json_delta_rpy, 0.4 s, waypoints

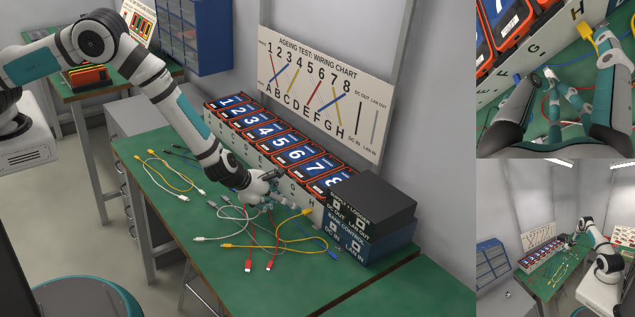R 668 -367 49, 67 1 -74, -74 -1 -67, 1, tips 0 -7 143, 89 -29 145, 7 6 144, -7 6 145, -89 -29 145. Base. Camera 89 -1151 861, 42 71 -57, 86 -52 -1

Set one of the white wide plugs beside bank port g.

{"arm": {"position": {"x": 10.5, "y": -2.7, "z": -0.3}, "rotation": {"roll": -0.1, "pitch": 0.7, "yaw": -0.5}, "grip": 0.00, "thumb": {"thumb_x": 0.0, "thumb_y": 1.2, "thumb_z": -0.7}, "index": {"index_x": 0.1, "index_y": -0.1, "index_z": -0.1}, "middle": {"middle_x": -2.8, "middle_y": -0.5, "middle_z": -1.7}, "ring": {"ring_x": 3.0, "ring_y": -0.3, "ring_z": -1.3}, "little": {"little_x": -0.3, "little_y": -0.1, "little_z": 0.4}}, "base": {"forward": 0.1, "left": -0.1, "turn_left": 0.0}}
